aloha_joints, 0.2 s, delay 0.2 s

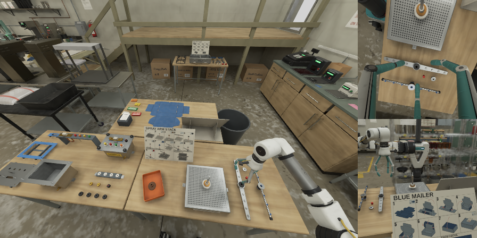R joints 115 66 -89 91 -82 107 -137, 526 -359 208, -1 1 -100, 96 -28 -1, 84, tips 0 -47 199, 43 25 199, -42 25 199. Torso joints 251. Base. Camera 171 1 981, 72 10 -68, 13 -99 -1
[2.007, 1.145, -1.555, 1.594, -1.431, 1.866, -2.391, 0.48, 0.000, -0.047, 0.199, 0.043, 0.025, 0.199, -0.042, 0.025, 0.199, 0.251, 0.000, 0.000, 0.000]

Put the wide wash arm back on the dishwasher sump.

[1.884, 1.236, -1.648, 1.614, -1.515, 1.665, -2.298, 0.42, 0.000, -0.044, 0.199, 0.039, 0.022, 0.199, -0.039, 0.022, 0.199, 0.252, 0.000, 0.000, 0.000]
